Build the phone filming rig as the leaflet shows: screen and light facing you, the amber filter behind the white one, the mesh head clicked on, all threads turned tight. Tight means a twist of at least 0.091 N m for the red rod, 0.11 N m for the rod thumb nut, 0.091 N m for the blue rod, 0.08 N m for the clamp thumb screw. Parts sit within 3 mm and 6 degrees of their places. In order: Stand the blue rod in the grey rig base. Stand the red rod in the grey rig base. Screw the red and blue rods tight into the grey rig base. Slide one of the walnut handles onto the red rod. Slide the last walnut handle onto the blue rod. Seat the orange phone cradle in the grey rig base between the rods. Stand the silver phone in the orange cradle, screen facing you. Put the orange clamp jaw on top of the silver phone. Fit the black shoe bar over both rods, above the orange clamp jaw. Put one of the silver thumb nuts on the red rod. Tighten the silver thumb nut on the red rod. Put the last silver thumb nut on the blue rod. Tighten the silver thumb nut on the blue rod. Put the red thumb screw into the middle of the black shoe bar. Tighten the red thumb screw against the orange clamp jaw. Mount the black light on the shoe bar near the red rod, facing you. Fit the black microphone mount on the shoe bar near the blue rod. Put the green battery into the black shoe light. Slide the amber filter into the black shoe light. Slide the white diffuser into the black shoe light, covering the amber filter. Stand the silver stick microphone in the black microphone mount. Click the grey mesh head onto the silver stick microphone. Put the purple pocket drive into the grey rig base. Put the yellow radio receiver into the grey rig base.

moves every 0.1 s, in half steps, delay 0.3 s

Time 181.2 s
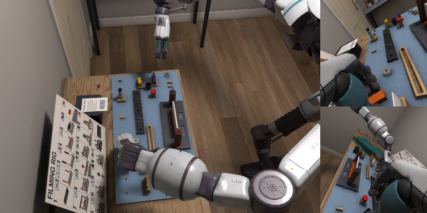C553 R505747516496598479484479403032t521531654i533584655m509584654e596710620 L469785404498600504542505409032t522468653i534415655m509415654e578707330

Lt500496500i500505500
Li500505500m500504500
Lt500497500i500505500m500504500
Lt500497500i500505500m500504500
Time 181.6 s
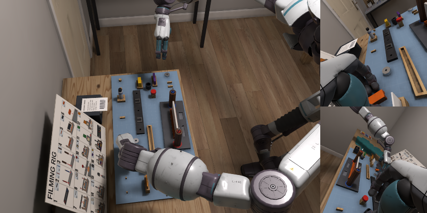C553 R505747516496598479484479403032t521531654i533584655m509584654e596710620 L469785404498600504542505409031t522468653i534416655m509416654e578708330

Li500505500m500504500
Lt500497500i500505500m500504500
Lt499497500i500505500m500504500
Lt499500500i500503500m500504500
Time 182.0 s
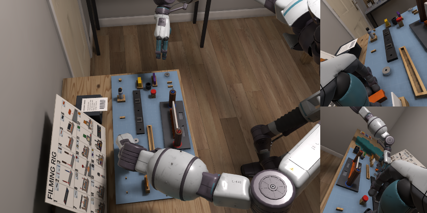C553 R505747516496598479484479403032t521531654i533584655m509584654e596710620 L469785404498600504542505409022t522464653i534423655m509422654e578708330

Lt500499500m499500500
Lt501493499i499503499m499502499
Lt501488497i499505498m499503498
Lt501488497m500504498
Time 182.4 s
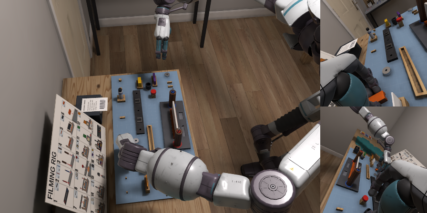C553 R505747516496598479484479403032t521531654i533584655m509584654e596710620 L469785404498600504542505409018t521464653i534426655m509425655e578708330

Lt501488497i499507498m500506498
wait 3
Lt501494499i499503499m500502499
Lt500500499i500499500m500499500
Lt500501500
Li500499500m500499500
Lt500501500i500499500m500499500
Lt500501500i500498500m500498500
Lt500504500i500497500m500497500
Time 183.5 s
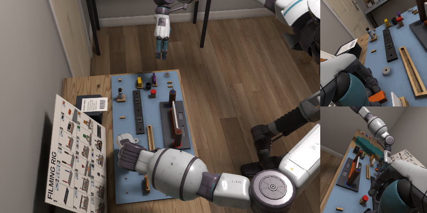C553 R505747516496598479484479403032t521531654i533584655m509584654e596710620 L469785404498600504542505409018t521464653i534425655m509424654e578708330

Lt500503500i500497500m500497500
Lt500501500i500495500
Lt500498500m500498500
L502500500502500502500i500498500
L502502498509500503500
L502502498509500503500
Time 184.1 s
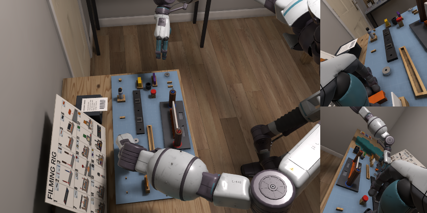C553 R505747516496598479484479403032t521531654i533584655m509584654e596710620 L469785404498600504542505409026t521467653i534421655m509420654e578708330

L500502498
hold
hold
Li500502500
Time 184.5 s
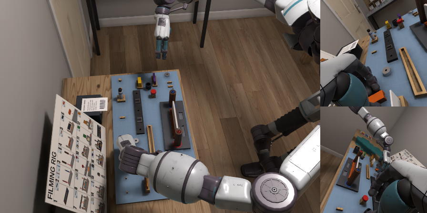C553 R505747516496598479484479403032t521531654i533584655m509584654e596710620 L470785404496600508542509410025t521465653i534419655m509419654e579710329

Lt500496500i500505500m500504500
Lt500495500i500507500m500505500
Lt500495500i500507500m500505500
Lt500498500i500507500m500505500
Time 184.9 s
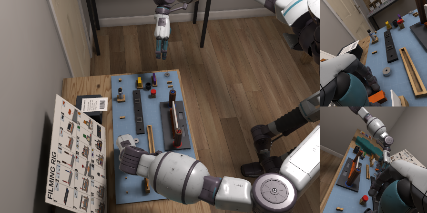C553 R505747516496598479484479403032t521531654i533584655m509584654e596710620 L469785404496600508542509410025t521465653i534420655m509419654e579710329

Lt500497499i499502499m500501499
Lt501493498i499503498m500502499
Lt501489497i499504498m500503498
hold
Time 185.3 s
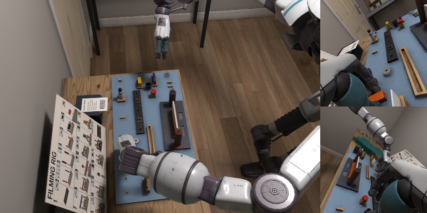C553 R505747516496598479484479403032t521531654i533584655m509584654e596710620 L469785404496600509542509410017t521463654i534426656m509424655e579710329

Li499506498
hold
hold
L500490500t501490498m499504499
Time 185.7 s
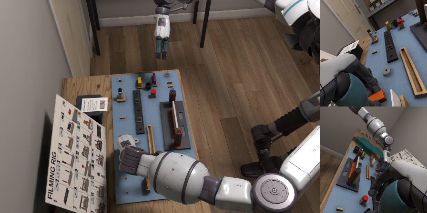C553 R505747516496598479484479403032t521531654i533584655m509584654e596710620 L469785404496600509542509410016t521461653i534426655m509424654e579710329

L500482500
L500474500
L505470503500498500500
L524452522500482500500
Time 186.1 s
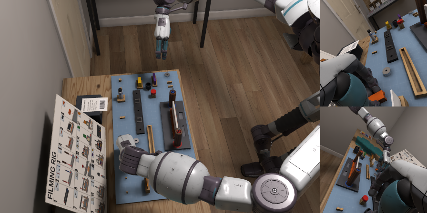C553 R505747516496598479484479403032t521531654i533584655m509584654e596710620 L469785404496600509542509410016t521461653i534426655m509424654e580710329

L546438541500466500500e532424462
L555444547500462502500e531414466
L553460546500464502500e526418477
L548476542500466500500e518424489
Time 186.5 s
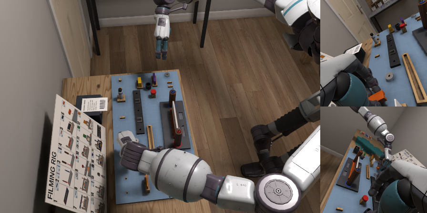C553 R504748516497598479484479403032t521531654i533584655m509584654e596710620 L471778406496600508547509412016t521461653i534426655m509424655e581705326

L546478541502466498500e511438496
L548484542502468498500e511472494
L548486542500468500500e510510490
L546486541500466500500e506534491
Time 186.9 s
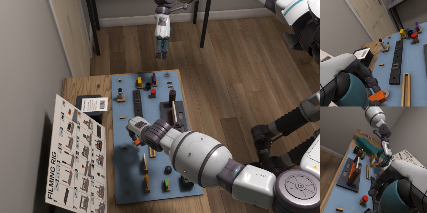C553 R505747516496598479484479403032t521531654i533584655m509584654e596710620 L482768415493600506568509428016t521461653i534426655m509424655e587687321

L553488546500462500500e503556493
L567482559500450500500e491570504
L580478571500440500500e468556526
L587478578498434500500e442526551
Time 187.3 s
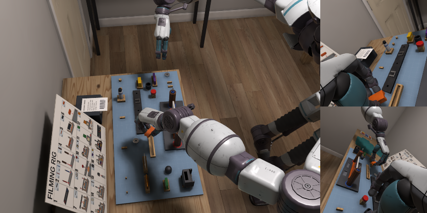C553 R505747516497598479484479403032t521531654i533584655m509584654e596710620 L492765424492600505584509446016t521461653i534426655m509424655e589687319

L581480577498438500500e426506574
L563502560498454500500
L541516537496470499500
L521516515
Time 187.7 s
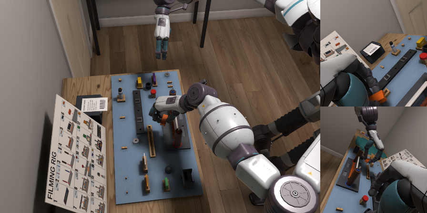C553 R505747516496598480484479403032t521531654i533584655m509584654e596710620 L508761437490600502598510484016t521461653i534426655m509424655e583698323

L507506505498496498500
hold
hold
hold
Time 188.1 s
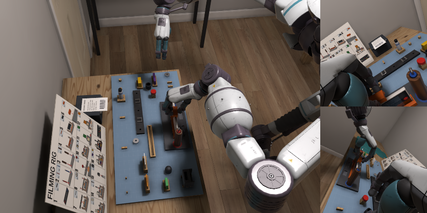C553 R505748516497598479484479403032t521531654i533584655m509584654e596710620 L518762446490599499599510508016t521461653i534426655m509424655e574700334

hold
L500504500
hold
L500502500
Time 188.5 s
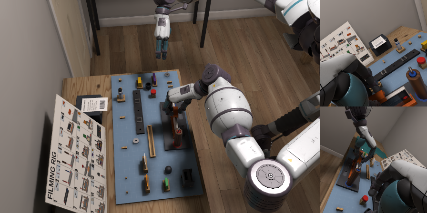C553 R505747516496598479484479403032t521531654i533584655m509584654e596710620 L518762446490599499599510509016t521461653i534426655m509424655e573700334

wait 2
L500502500
L500506502500496498500
L498510502500494498500
L498512502
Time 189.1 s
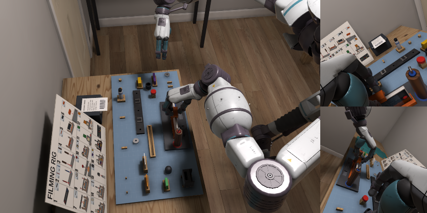C553 R505747516496598479484479403032t521531654i533584655m509584654e596710620 L518762446490599499599510509016t521461653i534426655m509424655e573700334

L500512500500498500500
L502512498
L500498498
hold
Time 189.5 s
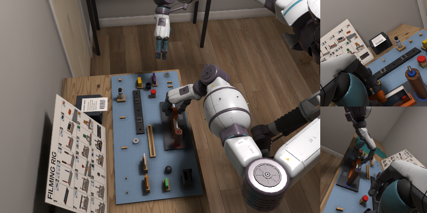C553 R505747516496598479484479403032t521531654i533584655m509584654e596710620 L518764446491600499599509511016t521461653i534426655m509424654e572702336

hold
hold
hold
hold
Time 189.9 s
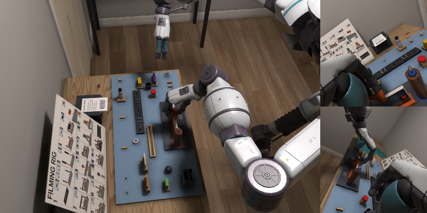C553 R505747516496598479484479403032t521531654i533584655m509584654e596710620 L518764446491600499599509512016t521461653i534426655m509424655e572702336

L500496500t502489497i499505499m500504498
L500492500
hold
hold
hold
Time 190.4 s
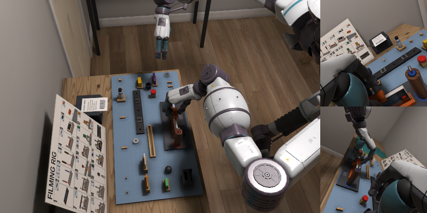C553 R505747516496598479484479403032t521531654i533584655m509584654e596710620 L518764446491600498599509512016t521461653i534426655m509424655e572702336

L500500500
hold
L500498500
hold
L500498498
hold
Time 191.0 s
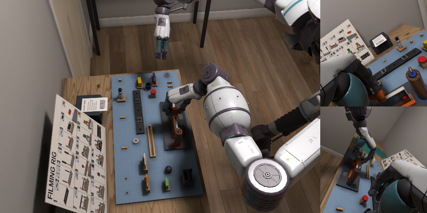C553 R505747516496598479484479403032t521531654i533584655m509584654e596710620 L518763446491600498599509512016t521461653i534425655m509424654e572701336

hold
hold
L502504500500498498500
L502508500499496496500
L500512500
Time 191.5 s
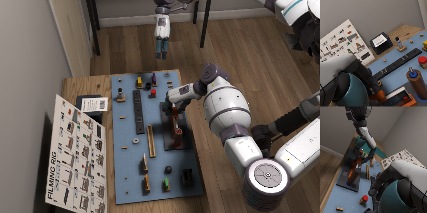C553 R505747516496598479484479403032t521531654i533584655m509584654e596710620 L518763446491600499599509512016t521461653i534425655m509424654e573701335

L500510500
L500510500
L500508500
L500506500
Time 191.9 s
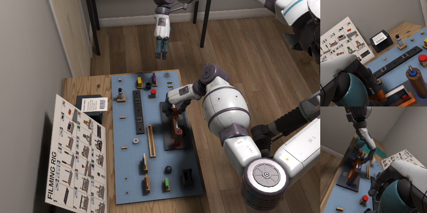C553 R505747516496598479484479403032t521531654i533584655m509584654e596710620 L518765446493600498599507513016t521461653i534425655m509424654e572702336

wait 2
Lt500495499i500503499m500502499
L500502500t500501500i500501500m500501500
L500500500i500499500m500499500
hold
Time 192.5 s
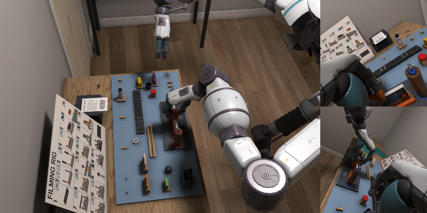C553 R505747516496598479484479403032t521531654i533584655m509584654e596710620 L518766446492600498599508513015t521461653i534426655m509424654e572703336

Lt501500500i500498500m500498500
L500498500t500501500
L500482500t500505500i500494500m500495500
L500468502t500507500i500491500m500493500e500480498
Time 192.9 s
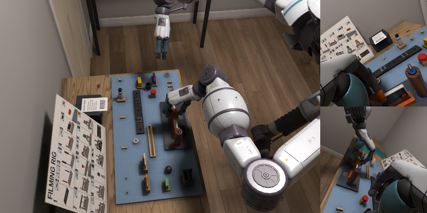C553 R505747516496598479484479403032t521531654i533584655m509584654e596710620 L518765446493600498599508513019t521462653i534424655m509423655e572703336

L500474502t500505500i500493499m500495500e500482498
Lt500502500e500490498
hold
hold
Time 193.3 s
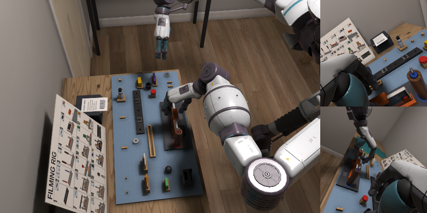C553 R505747516496598479485479403032t521531654i533584655m509584654e596710620 L518761446492600498599508513032t521468653i534416655m509416655e572700336

hold
Lt500504501i499494502m499504497
L500500500t500518502i496479503m498520483
Lt501529501i495466501m498526464
Lt500538498i491469498m500523451
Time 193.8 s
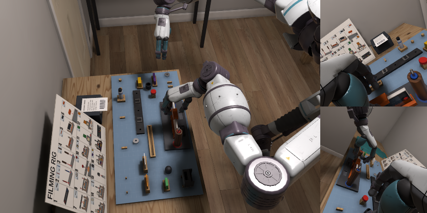C553 R505747516496598479484479403032t521531654i533584655m509584654e596710620 L518761446493600498599508513033t521469653i534415654m509416655e572700336

Lt500528497i493476496m501510459
Lt500517496i493488496m501503480
Lt500506498m501501493
Lm500500496
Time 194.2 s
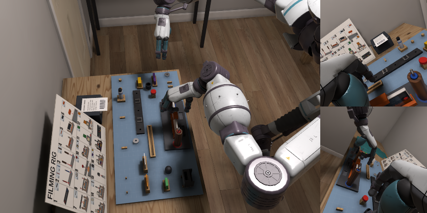C553 R505747516496598479484479403032t521531654i533584655m509584654e596710620 L518761446493600498599508513064t521497655i528382656m507443617e572700336

Lt500501500
Li500497499
L500500500502502500500t500494501i500501500
L492492503502514500500t500490502i500505501
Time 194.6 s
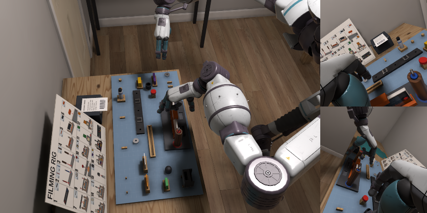C553 R505747516496598479484479403032t521531654i533584655m509584654e596710620 L518761446493600498599508513083t521514652i522374654m508446595e572700336

L485484505500534500500t500488501i500507501
L475476508500552500500t500489500i500506499e527480469
L470474511502564498500t500489500i500505498e532476462
L468476512502570498500t500489500e529478468
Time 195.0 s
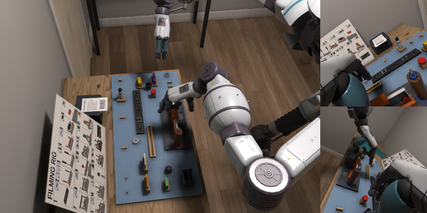C553 R505747516496598479484479403032t521531654i533584655m509584654e596710620 L518761446493600499599507509076t521509653i522379655m508446593e573700335

L468482512502570498500t500490499i500504499e524484473
L466484512502570498500t500490494i499507500e514486485
L466486512504570497500t502489486i500510496e502480500
L468492512504566497500t502490483i501511490e493482507
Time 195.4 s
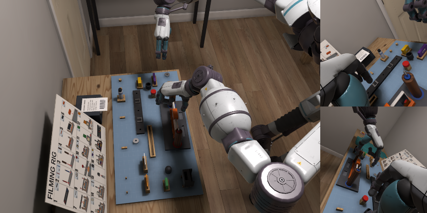C553 R505747516496598479484479403032t521531654i533584655m509584654e596710620 L512756449494600500594506467057t521494653i522388655m508446593e578695329

L468500514504562499500t501495489i502510485e485496517
L470508513502562500500t500498495i501503492e478524524
L468514514502564500500t500499498i501503492e468556536
L470530513500564498500
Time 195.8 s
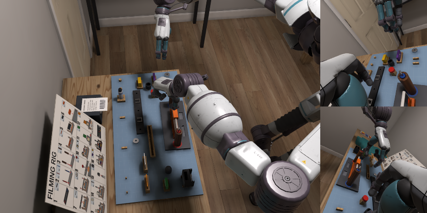C553 R505747516496598480484479403032t521531654i533584655m509584654e596710620 L506753451497600502567504426036t523479641i522400650m508446593e578691329

L468532514500566498500
L466528514500570498500i500500499
L468532516498570498500
L468534516498570500500e446528595
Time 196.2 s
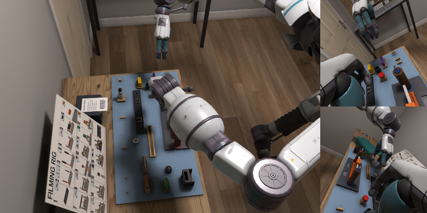C553 R505748516497598480484479403032t521531654i533584655m509584654e596710620 L499757454498600504527504404030t524477635i524406637m508446593e572700336

L467532518498570500500e445514605
L466532516496570501500
L469534518494570501500
L468532516494572501500
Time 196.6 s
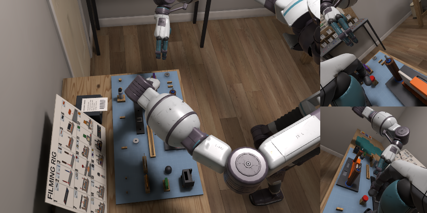C553 R505747516496598480484479403032t521531654i533584655m509584654e596710620 L493763457500600504476504403030t524477635i524406637m508446593e562710352

L468532516494572501500e462492639
L468532516494570503500e465486644
L468534516494568503500e476488651
L470534515494566503500e486492653
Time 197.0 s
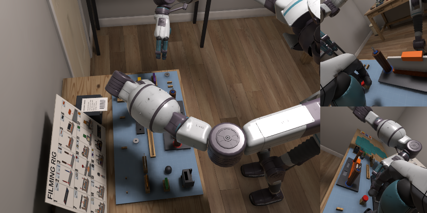C553 R505747516497598480484479403032t521531654i533584655m509584654e596710620 L486770460501600503431503428030t524477635i524406637m508446593e552713377

L476532512494556503500
L481524509492540503500
L491512504492522503500
L496502501494508503500
